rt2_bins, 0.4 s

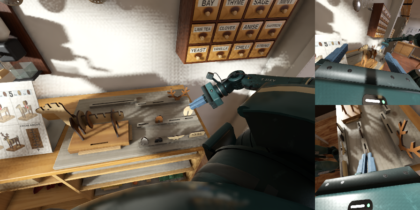R 332 -462 109, 45 62 -64, 81 -59 0, 5. L 539 213 280, 12 -99 10, -99 -12 0, 110. Base. Head -40 44. Camera 93 -53 540, 56 -46 -69, -64 -77 0

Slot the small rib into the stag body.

0 159 171 162 129 128 73 255 128 128 128 128 128 128 0 128 128 128 128 128
